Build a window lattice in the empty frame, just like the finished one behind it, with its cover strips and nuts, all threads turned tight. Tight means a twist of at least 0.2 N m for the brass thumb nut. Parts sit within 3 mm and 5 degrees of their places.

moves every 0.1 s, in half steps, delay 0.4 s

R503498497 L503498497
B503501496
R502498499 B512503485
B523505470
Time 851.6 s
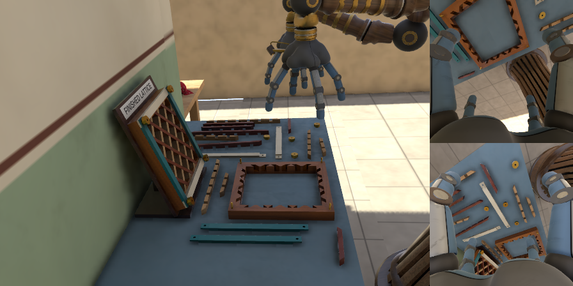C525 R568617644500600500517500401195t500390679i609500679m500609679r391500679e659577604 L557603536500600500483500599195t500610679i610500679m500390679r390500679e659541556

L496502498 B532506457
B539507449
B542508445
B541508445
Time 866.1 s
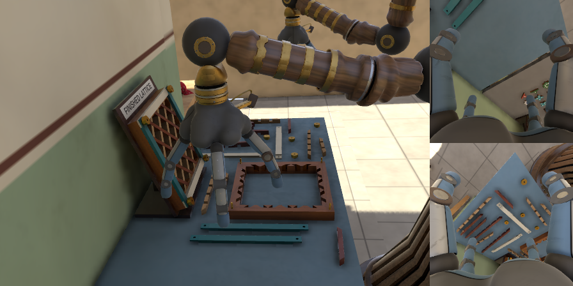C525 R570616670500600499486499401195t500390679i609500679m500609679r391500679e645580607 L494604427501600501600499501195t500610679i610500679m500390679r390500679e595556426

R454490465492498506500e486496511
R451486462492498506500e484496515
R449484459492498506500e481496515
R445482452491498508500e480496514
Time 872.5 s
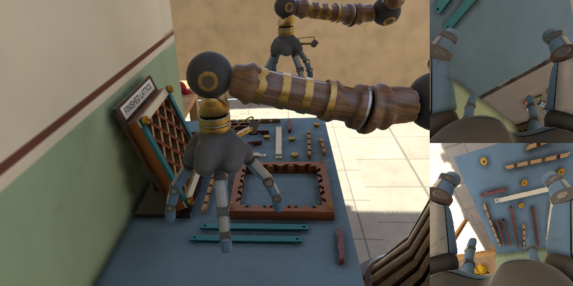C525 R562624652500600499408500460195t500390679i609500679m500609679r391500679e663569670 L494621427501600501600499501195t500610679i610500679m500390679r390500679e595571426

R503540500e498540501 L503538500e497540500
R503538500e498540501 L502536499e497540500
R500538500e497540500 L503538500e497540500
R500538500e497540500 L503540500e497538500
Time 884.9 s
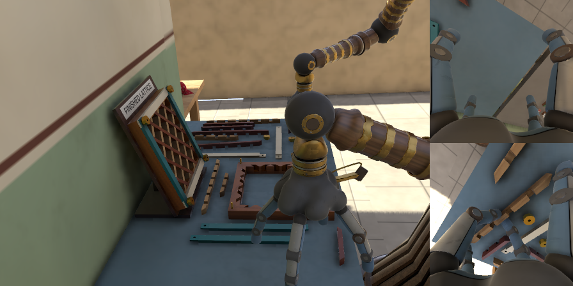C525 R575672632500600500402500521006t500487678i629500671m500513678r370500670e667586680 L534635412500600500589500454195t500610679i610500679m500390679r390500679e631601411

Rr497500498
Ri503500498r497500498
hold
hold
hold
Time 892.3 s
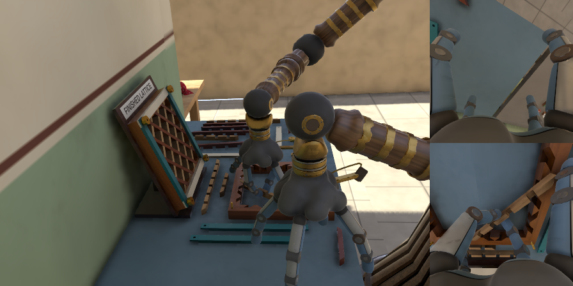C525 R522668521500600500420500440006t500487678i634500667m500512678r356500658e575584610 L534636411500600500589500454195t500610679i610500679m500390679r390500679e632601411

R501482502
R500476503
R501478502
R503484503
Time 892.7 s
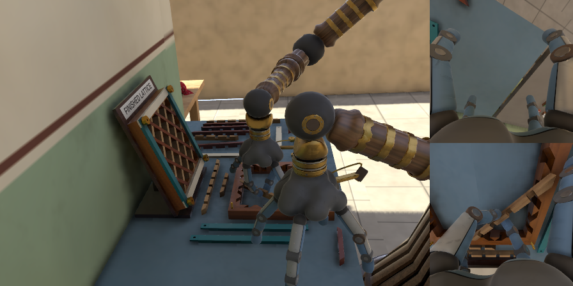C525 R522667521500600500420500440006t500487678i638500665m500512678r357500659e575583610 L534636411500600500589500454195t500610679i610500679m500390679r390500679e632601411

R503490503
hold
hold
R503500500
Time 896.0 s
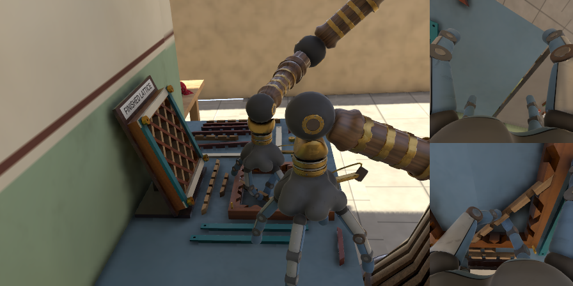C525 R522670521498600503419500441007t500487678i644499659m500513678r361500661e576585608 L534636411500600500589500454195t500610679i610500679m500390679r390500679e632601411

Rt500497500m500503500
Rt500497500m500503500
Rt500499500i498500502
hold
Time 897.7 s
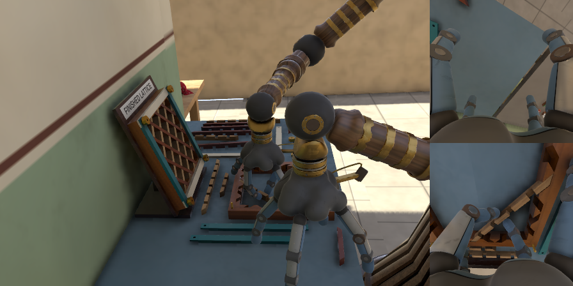C525 R522667521498600503419500441017t500482678i642500661m500518678r361500661e575583609 L534636411500600500589500454195t500610679i610500679m500390679r390500679e632601411

R510494601499548498500r498500499e547526567
R508500602500554497500r496500497
R505500599500556497500
R500500598502558499500
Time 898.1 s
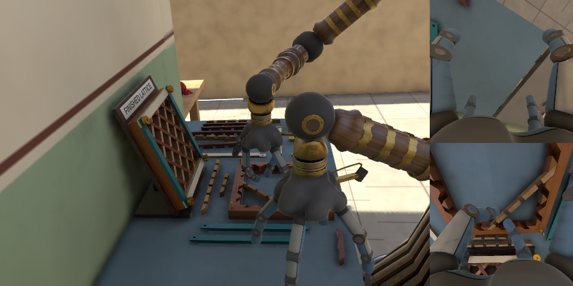C525 R523657534498600503412499452020t500480679i645500658m500520679r357500660e580585624 L534636411500600500589500454195t500610679i610500679m500390679r390500679e632601411

R494500597502558499500e547522539
R489500597500558500500e542516536
R484502595500558500500e538514528
R479500594500556500500
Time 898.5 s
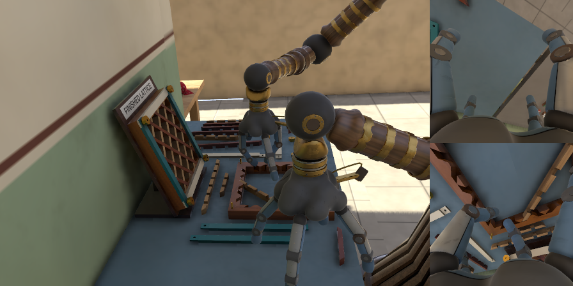C525 R524657556500600502400500492020t500480679i646500658m500520679r354500657e592592636 L534636411500600500589500454195t500610679i610500679m500390679r390500679e632601411

R472500592500556500500
R468500591502556499500
R464500589503556500500e506498511
R458498585501556502500e499492511
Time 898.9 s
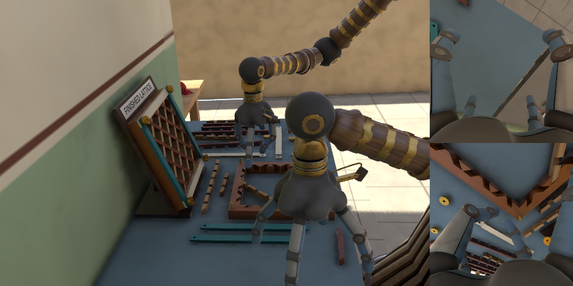C525 R520657578501600501407500536020t500480679i646500658m500520679r354500657e602595643 L534635411500600500589500454195t500610679i610500679m500390679r390500679e632601411

R453498585500558503500e491490508
R449498583501558502500
R448498581501556502500
R448498578501556502500
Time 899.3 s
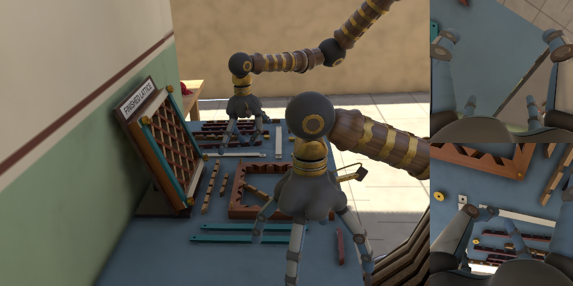C525 R513657597502600501431501573020t500480679i646500658m500520679r354500657e604596645 L534636411500600500589500454195t500610679i610500679m500390679r390500679e632601411

R448500581503556503500
R446500580501556504500e468470505
R445502581501550504500
R446506583501542502500
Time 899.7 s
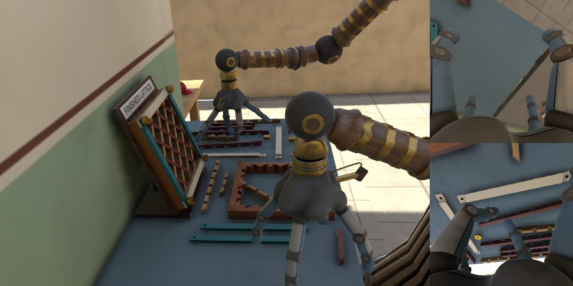C525 R501657616502600500470501595020t500480679i646500658m500520679r354500657e599592645 L534636411500600500589500454195t500610679i610500679m500390679r390500679e632601411

R454520571501530502500
R465536552503516503500
R478542530503506503500
R490534513
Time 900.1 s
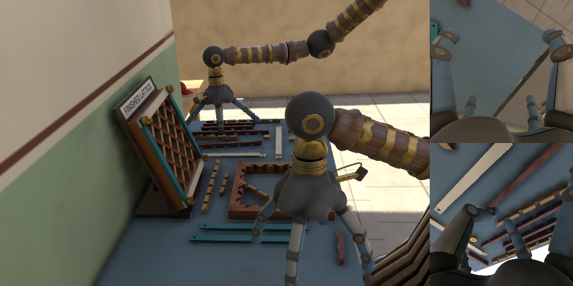C525 R489658634501600499510500599020t500480679i646500658m500520679r354500657e590584645 L534635412500600500589500454195t500610679i610500679m500390679r390500679e632601411

R500522503
hold
R503500500
hold
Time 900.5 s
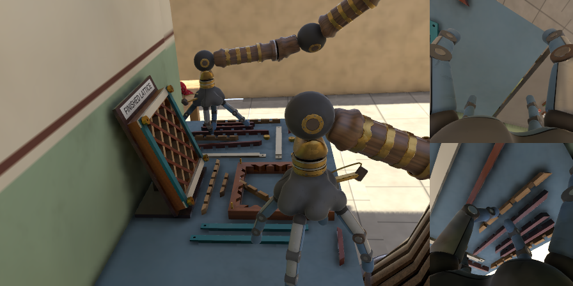C525 R482666644501600499523500597020t500480679i646500658m500520679r354500657e584580643 L534636411500600500589500454195t500610679i610500679m500390679r390500679e632601411

Rt500501500m500499500
R503508500t500505500m500495500
R503522500
R503524500t500505500m500494500
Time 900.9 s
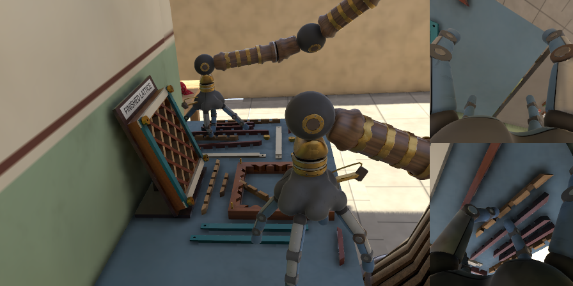C525 R482668644500600500522500598020t500480679i646500658m500520679r354500657e585580642 L534635411500600500589500454195t500610679i610500679m500390679r390500679e632601411

R503516500t500505500m500494500
Rt500503500m500494499
R503502500t500504497m500493495r501500501
Rt500509494i496500503m500485490r507500506
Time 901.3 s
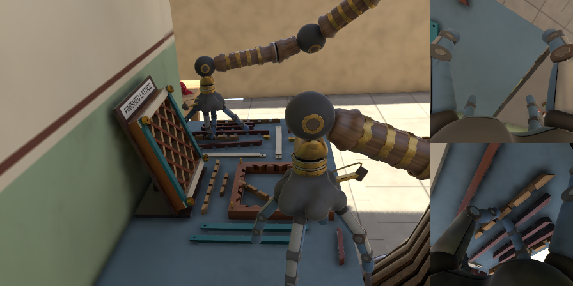C525 R482671644501600500522500598012t500485679i646500658m500516679r354500657e584581641 L534636411500600500589500454195t500610679i610500679m500390679r390500679e632601411

Rt500514491i493500506m500479486
Ri492500506r508500506
Ri492500506r508500506
R501498502i492500506r508500506
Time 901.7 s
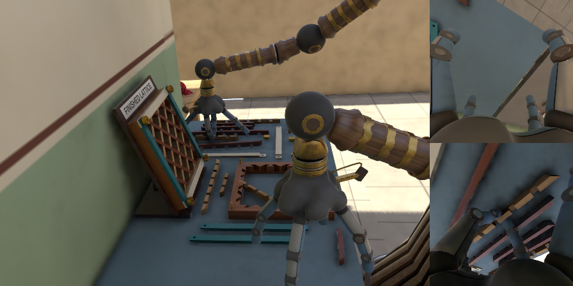C525 R482672644500600500522500598008t500486679i646500658m500514679r354500658e584581641 L534635411500600500589500454195t500610679i610500679m500390679r390500679e632601411

R501496502i492500505r508500505
Ri492500505r508500505
Ri492500505r508500505
Ri492500505r508500505
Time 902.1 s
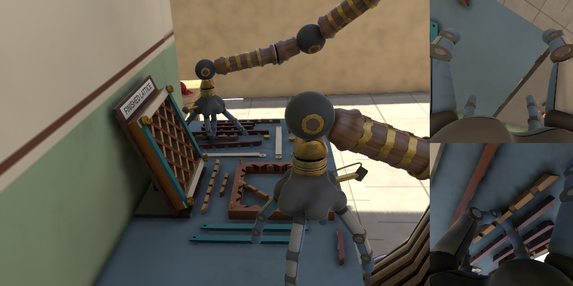C525 R482673644500600500522500598006t500487678i636500666m500513679r364500666e584581641 L534636411500600500589500454195t500610679i610500679m500390679r390500679e632601411

Ri491500505r509500505
Ri506500496r497500498
Rr497500498
hold
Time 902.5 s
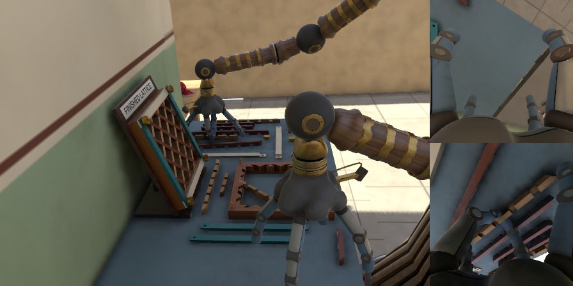C525 R482672644500600500522500598006t500487678i627500671m500513679r374500672e584581641 L534636411500600500589500454195t500610679i610500679m500390679r390500679e632601411

Ri508500494r497500498
Ri507500495r497500498
Ri506500496r497500498
Rr497500498
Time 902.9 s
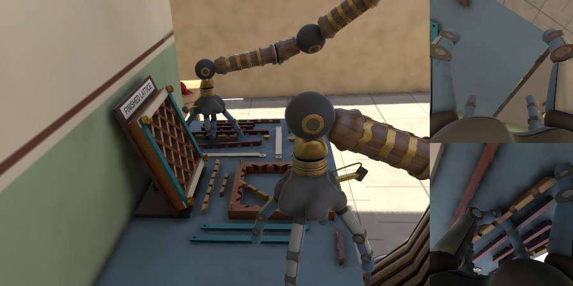C525 R482672644500600500522500598006t500487678i630500669m500513679r375500673e584581641 L534636411500600500589500454195t500610679i610500679m500390679r390500679e632601411

Rr497500497
hold
hold
Ri503500497r496500497
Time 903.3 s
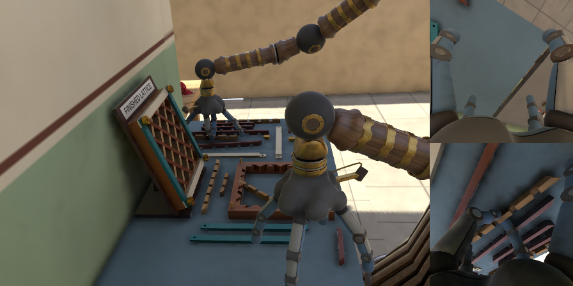C525 R482672644500600500522500598006t500487678i639500663m500513679r372500670e584581641 L534636411500600500589500454195t500610679i610500679m500390679r390500679e632601411

Rr494500496
Rr494500496
Ri503500497r495500496
Ri503500497r496500496
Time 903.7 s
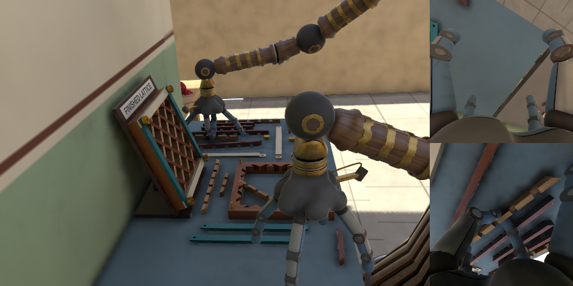C525 R482672644500600500522500598006t500487678i639500663m500513679r369500668e584581641 L534636411500600500589500454195t500610679i610500679m500390679r390500679e632601411

Rr496500496
Ri501500499
hold
hold
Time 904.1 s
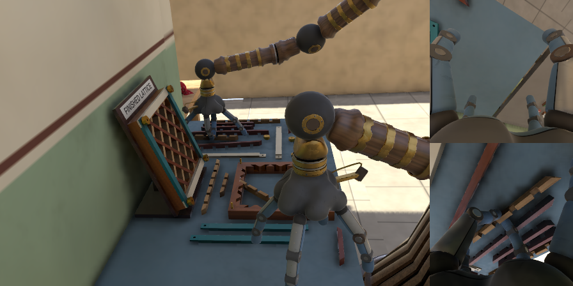C525 R482672644500600500522500598006t500487678i643500659m500513679r363500663e584581641 L534636411500600500589500454195t500610679i610500679m500390679r390500679e632601411

R503496500
R503492500
R501486502
R503476500
R504462499e505494519
R508450494
